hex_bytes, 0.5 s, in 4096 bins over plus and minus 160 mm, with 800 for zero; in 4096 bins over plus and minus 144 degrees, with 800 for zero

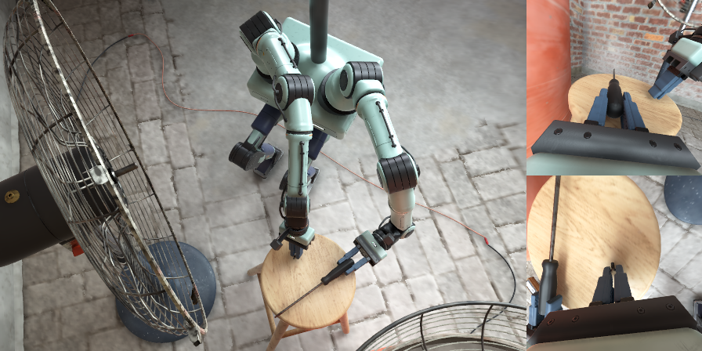R 110 1309 338, 6 94 -34, -83 23 50, 9. L 253 1296 291, -83 3 -56, -56 0 83, 26. Camera 1775, 0 91 42, 100 -1 0

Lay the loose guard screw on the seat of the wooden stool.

800800800800800800FF57707FE811800800800FF2
